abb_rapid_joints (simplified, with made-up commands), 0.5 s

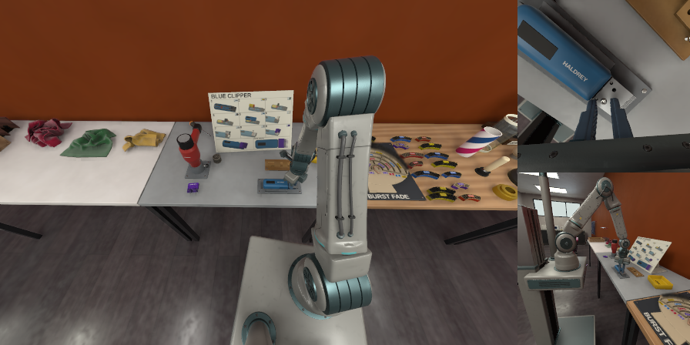R joints -19 33 -10 127 14 21 123, 448 73 41, 0 0 -100, 81 -59 0, 17. Torso joints 548. Base. Camera -4 162 730, 58 9 -81, 16 -99 0
MoveAbsJ [-19.1,32.7,-9.7,127.0,14.5,21.2,123.3], v10, fine, tool0;
g_MoveTo 16.9;
Set_torso [547.8];
Set_base [0.0,0.0,0.0];

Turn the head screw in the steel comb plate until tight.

MoveAbsJ [-5.6,33.2,5.5,125.8,-8.6,21.2,80.3], v150, fine, tool0;
g_MoveTo 12.0;
Set_base [0.2,0.0,0.0];
